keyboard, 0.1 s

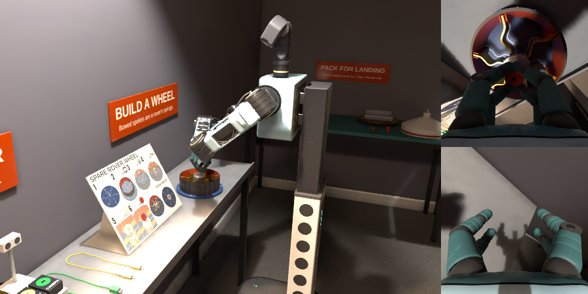R -39 596 2019, -59 74 32, -15 -49 86, 69, tips 19 -43 131, 19 43 131, -19 43 131, -19 -43 131. L -85 653 1731, -8 100 -4, 90 9 42, 0, tips 20 3 130, 19 -9 132, -19 -5 130, -19 6 130. Base. Camera 762, 1 30 95, 100 -2 0

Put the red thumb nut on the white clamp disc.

L> f2
